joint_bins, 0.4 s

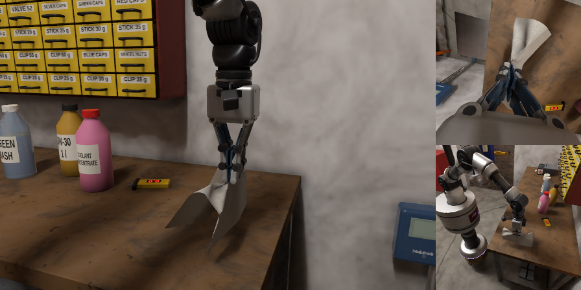R joints 17 49 76 0 55 -17, 588 -165 150, 1 0 -100, 0 100 0, 2. Torso joints 153. Camera 35 -339 345, 91 34 -24, 35 -94 0

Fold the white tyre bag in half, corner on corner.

152 148 92 108 139 114 0 128
